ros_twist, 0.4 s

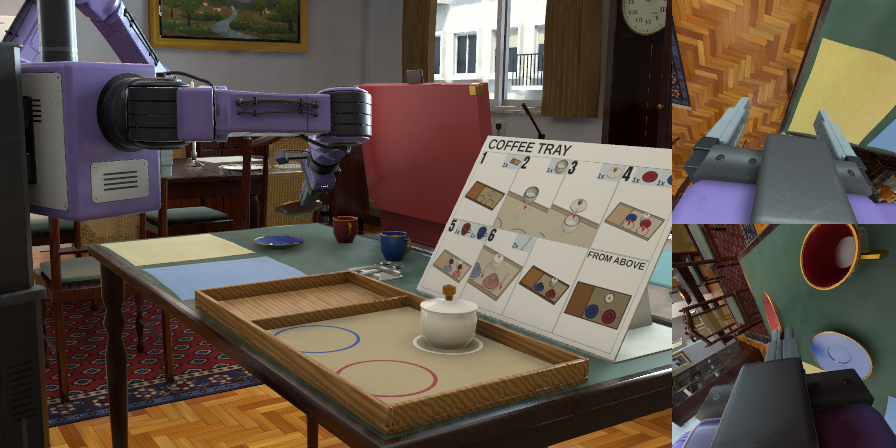R 623 -54 100, 34 62 -71, -34 -62 -71, 4. L 461 280 154, 0 0 -100, -26 -97 0, 94. Base. Camera -695 -1225 342, 76 63 -17, 64 -77 0

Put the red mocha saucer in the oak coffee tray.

right_twist: {linear: {x: -0.166, y: -0.163, z: 0.001}, angular: {x: 0.00, y: -0.01, z: 0.71}}
right_gripper: {position: 0.000}
left_twist: {linear: {x: 0.000, y: 0.000, z: 0.000}, angular: {x: 0.00, y: 0.00, z: 0.00}}
left_gripper: {position: 0.094}
cmd_vel: {linear: {x: 0.000, y: 0.000}, angular: {z: 0.000}}
